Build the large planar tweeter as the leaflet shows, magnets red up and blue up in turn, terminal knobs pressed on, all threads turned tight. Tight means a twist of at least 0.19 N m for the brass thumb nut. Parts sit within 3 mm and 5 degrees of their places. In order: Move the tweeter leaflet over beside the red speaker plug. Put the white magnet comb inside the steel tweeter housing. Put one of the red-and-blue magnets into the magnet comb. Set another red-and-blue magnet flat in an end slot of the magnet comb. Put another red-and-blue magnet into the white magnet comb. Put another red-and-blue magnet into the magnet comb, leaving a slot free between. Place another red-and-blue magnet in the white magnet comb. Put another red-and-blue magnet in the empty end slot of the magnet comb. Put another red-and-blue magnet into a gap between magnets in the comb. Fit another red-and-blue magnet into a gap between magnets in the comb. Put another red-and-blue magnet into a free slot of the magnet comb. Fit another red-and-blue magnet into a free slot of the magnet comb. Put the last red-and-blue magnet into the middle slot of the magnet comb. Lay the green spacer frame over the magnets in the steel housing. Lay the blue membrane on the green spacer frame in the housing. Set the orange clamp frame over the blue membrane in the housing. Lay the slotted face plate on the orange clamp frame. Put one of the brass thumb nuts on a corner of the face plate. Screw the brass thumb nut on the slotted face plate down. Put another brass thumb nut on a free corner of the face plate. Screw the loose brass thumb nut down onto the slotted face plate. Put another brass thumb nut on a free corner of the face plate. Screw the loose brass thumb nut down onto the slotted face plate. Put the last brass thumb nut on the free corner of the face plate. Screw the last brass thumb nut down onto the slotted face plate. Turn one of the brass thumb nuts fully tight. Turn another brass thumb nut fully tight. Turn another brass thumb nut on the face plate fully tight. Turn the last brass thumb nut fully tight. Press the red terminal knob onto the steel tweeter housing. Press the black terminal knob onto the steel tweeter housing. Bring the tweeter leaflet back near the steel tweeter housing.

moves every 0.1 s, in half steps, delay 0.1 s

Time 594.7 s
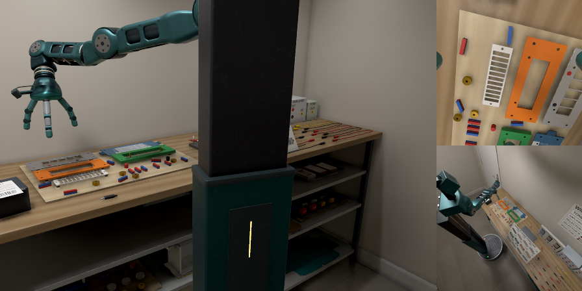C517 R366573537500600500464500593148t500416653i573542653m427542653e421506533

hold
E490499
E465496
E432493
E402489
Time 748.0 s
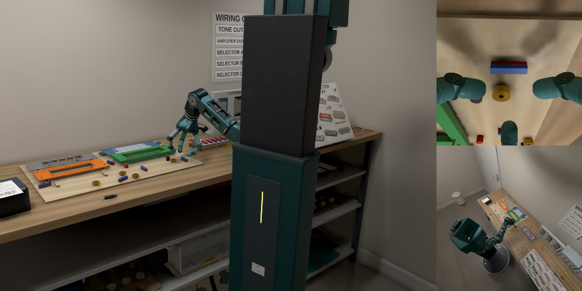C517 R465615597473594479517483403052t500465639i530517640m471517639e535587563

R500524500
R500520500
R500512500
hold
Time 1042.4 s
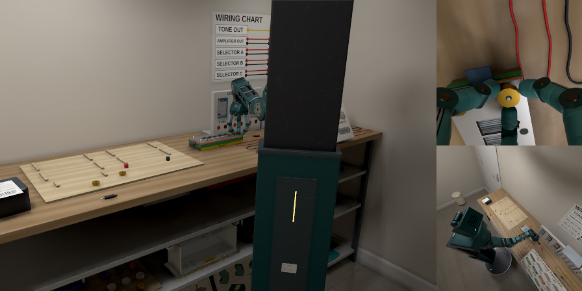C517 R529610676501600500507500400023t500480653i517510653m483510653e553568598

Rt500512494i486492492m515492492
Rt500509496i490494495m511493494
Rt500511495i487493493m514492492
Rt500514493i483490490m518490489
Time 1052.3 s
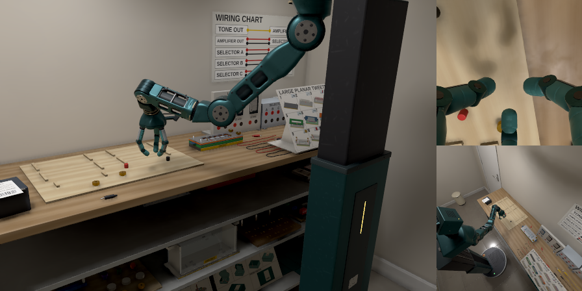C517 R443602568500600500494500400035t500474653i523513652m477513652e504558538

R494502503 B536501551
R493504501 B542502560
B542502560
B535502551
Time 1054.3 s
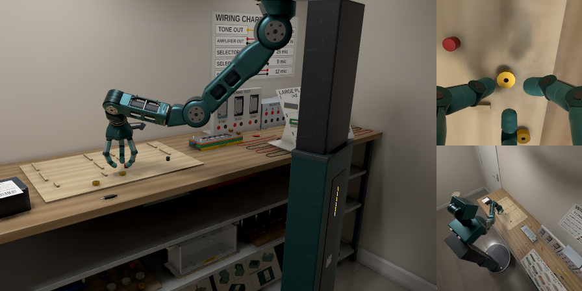C517 R417612557501600500517500401035t500474653i523513652m477513652e485559540

R500532500
R500528500
R500518500
hold
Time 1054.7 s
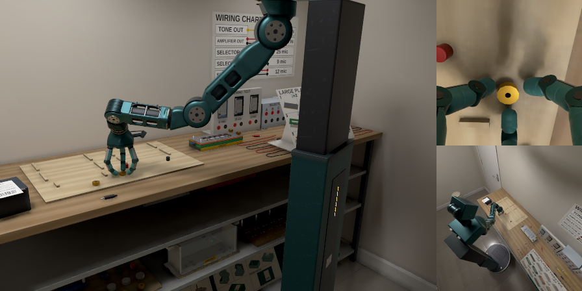C517 R417619557500600500517500402035t500474653i523513652m477513652e486559540

hold
Rt500504500i498499501m502499500
Rt500509500i494496501m507496500
Rt500506500i490494500m510494500
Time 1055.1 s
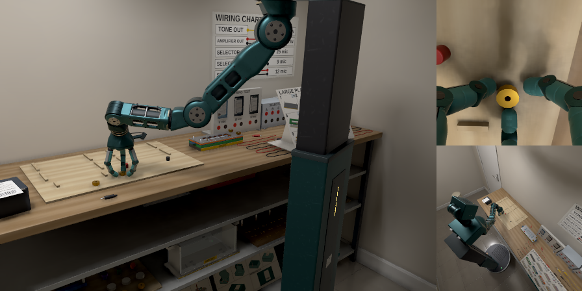C517 R417619557500600500517500402030t500478653i521512653m479512653e486559540

Rt500506500i495497500m505497500
Rt500505500i495497500
Rt500505498i495497497m505497497
Rt500509495i489494494m511494494
Rt500510495i488493493m513492493
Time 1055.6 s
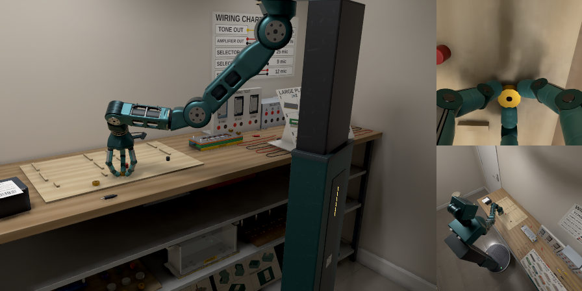C517 R417619557500600500517500402020t500482653i516509653m484510653e486559540

Rt500509495
hold
hold
Ri489494494
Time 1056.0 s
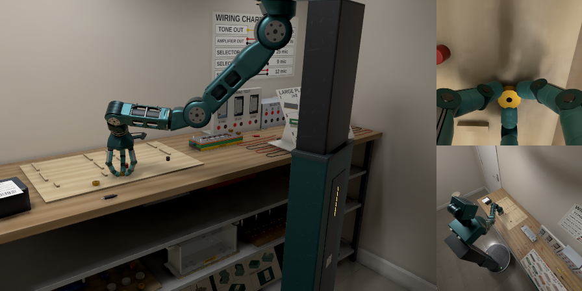C517 R417619557500600500517500402019t500483652i515509652m484509653e486559540

R500494500
R500472500
R503448505
R519434531
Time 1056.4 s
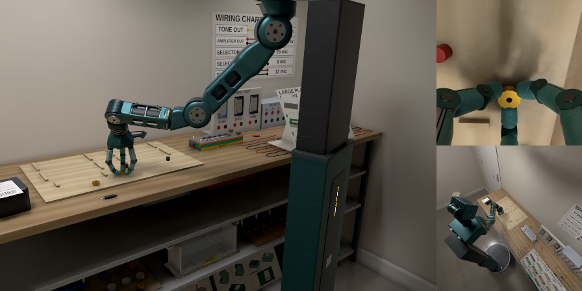C517 R417615557500600500517500402019t500483652i515509652m484509653e486560540

R536436560500498500500
R549454580500496500500t500509496i488494494m514492493
R556474593t500510496i487493493m515491492
R559488598500498500500i487494493
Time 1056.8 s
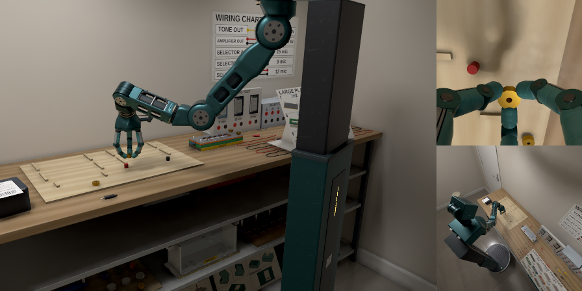C517 R425603571500600500519500402018t500483652i515509652m484509652e493565547

R559496598500496500500i487494493m514491492
R559500598
R559500598502496499500
R558500596
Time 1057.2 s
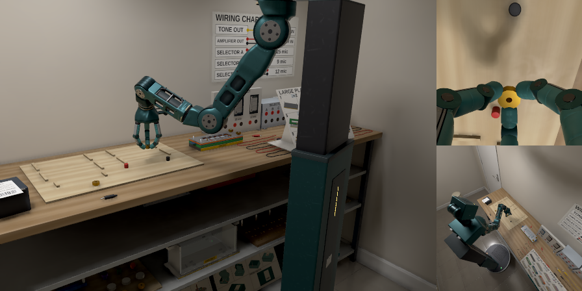C517 R438602592499600500521500402018t500483652i515509652m484509652e501569556

R559500598500496500500
R559500598
R558500596500498500500
R558498596502496499500i487494493m514491492
